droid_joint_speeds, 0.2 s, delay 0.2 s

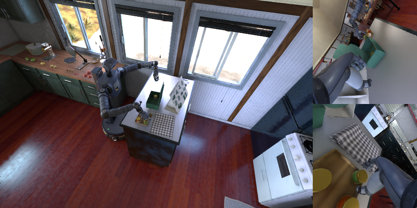R joints 96 62 -91 99 64 -70 39, 605 -348 59, 0 -14 -99, 100 0 0, 63, tips 15 8 124, 24 85 125, 6 86 125, -10 40 66, -21 39 60. L joints 79 58 -53 85 117 -77 -73, 582 265 164, 41 -20 -89, 8 98 -18, 45, tips 15 -17 124, 21 -76 125, 4 -76 125, -12 -77 121, -28 -79 109. Torso joints 616. Base. Camera 884 -1241 1327, -13 67 -73, 97 23 4

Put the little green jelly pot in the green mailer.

[-0.02, 0.00, -0.01, 0.01, -0.02, 0.02, 0.02, 0.63, 0.000, 0.061, 0.000, 0.000, -0.059, 0.000, 0.000, -0.059, 0.000, 0.000, 0.000, 0.000, 0.000, 0.000, 0.000, 0.00, 0.00, 0.00, 0.00, 0.00, 0.00, 0.00, 0.53, 0.000, 0.000, 0.000, 0.000, 0.000, 0.000, 0.000, 0.000, 0.000, 0.000, 0.000, 0.000, 0.000, 0.000, 0.000, 0.000, 0.000, 0.000, 0.00]
